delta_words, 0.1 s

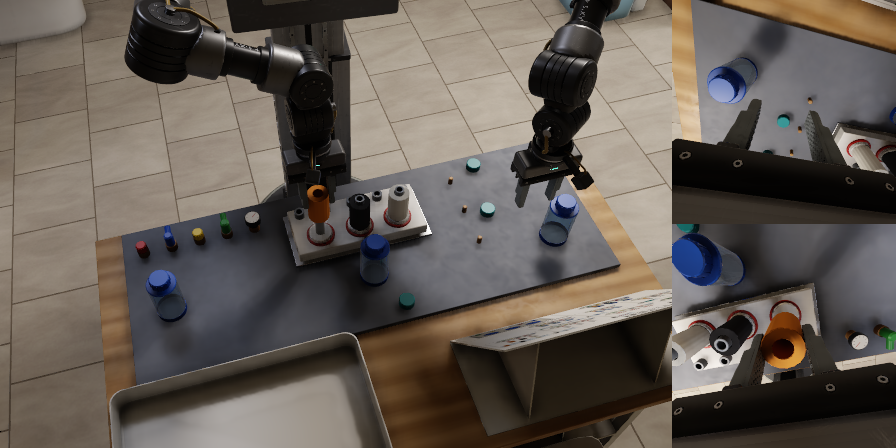R -61 1032 821, 3 99 -13, -96 -1 -26, 42. L 354 1011 801, 1 100 0, -96 0 -26, 52. Base. Camera 1200, -2 81 59, 100 3 0

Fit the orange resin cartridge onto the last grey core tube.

R down 26 tipaway 0 close 10 L right 0
